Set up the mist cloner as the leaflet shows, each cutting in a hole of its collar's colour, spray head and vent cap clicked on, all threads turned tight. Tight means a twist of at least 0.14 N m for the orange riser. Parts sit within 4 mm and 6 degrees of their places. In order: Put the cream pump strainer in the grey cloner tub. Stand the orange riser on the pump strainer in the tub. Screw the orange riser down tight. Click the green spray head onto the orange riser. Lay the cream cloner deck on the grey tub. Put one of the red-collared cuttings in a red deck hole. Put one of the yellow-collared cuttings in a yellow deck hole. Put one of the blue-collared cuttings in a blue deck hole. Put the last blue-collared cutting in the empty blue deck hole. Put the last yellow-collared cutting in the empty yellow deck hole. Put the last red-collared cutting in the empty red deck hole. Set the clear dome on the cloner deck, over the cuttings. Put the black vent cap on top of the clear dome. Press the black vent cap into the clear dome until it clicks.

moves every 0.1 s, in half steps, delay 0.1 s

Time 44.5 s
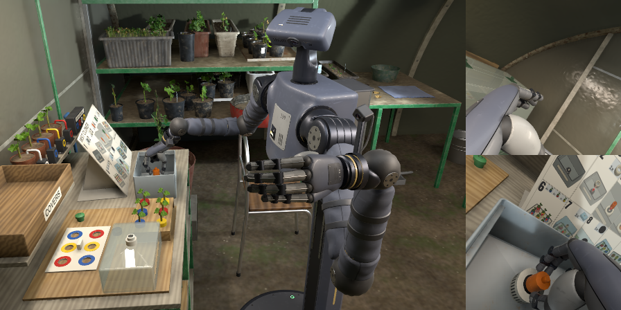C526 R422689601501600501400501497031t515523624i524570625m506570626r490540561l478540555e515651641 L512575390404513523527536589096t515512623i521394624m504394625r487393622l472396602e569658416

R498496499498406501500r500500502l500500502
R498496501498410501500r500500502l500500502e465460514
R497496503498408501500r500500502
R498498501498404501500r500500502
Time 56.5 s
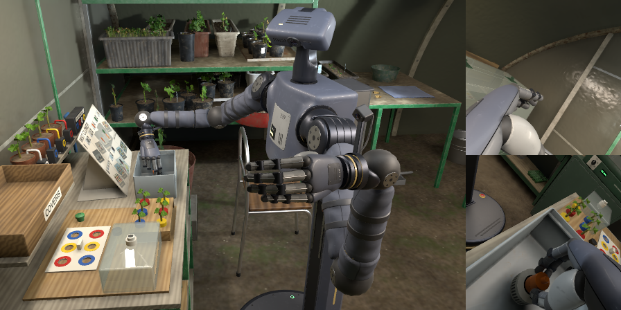C526 R422690601500600500536500407021t516528624i524564625m507564625r490540563l479539557e486641632 L512575390404513523527536589096t515512623i521394624m504394625r487393622l472396602e569657416

R500500500500574500500t501516495i498490497r500500497
R502502501501602502500m500493497r500500497l500500498
R502502501501610502500t502518495i498490497m500492497r500500497l500500498
R501500502500608500500t503520493i498489496m500491496l500500498e588510537
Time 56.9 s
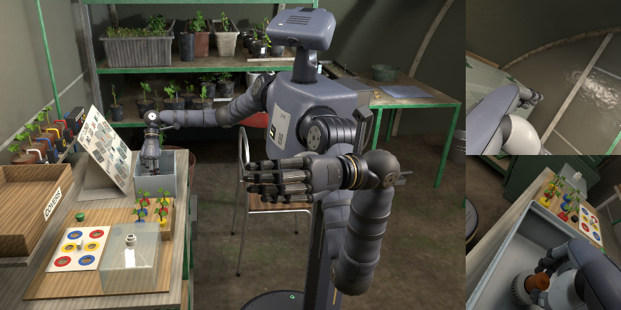C526 R422690601500600501501501400020t515528624i524563626m506563625r491540560l479540554e497643639 L512575390404513523527536589096t515512623i521394624m504394625r487393622l472396602e569657416

R500500500498606501500t504522493i498488496m500490496r499501498l500501498e577526513
R500500500501606502500e569548488
R500500500501606502500l500501499
R500500500500606500500r500502499l500501499e535562450
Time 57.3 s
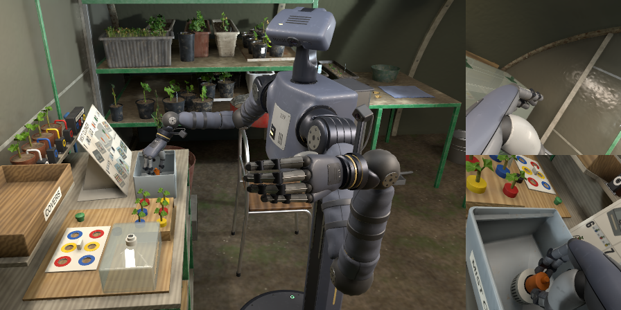C526 R422690601501600500423501437020t515529624i524563625m506563625r490541557l479541552e513649642 L512575390404513523527536589096t515512623i521394624m504394625r487393622l472396602e569658416

R500500500502608499500
R500500500502612499500
R500500500502612501500
R500500500502592501500t501512497i499493498m500494498
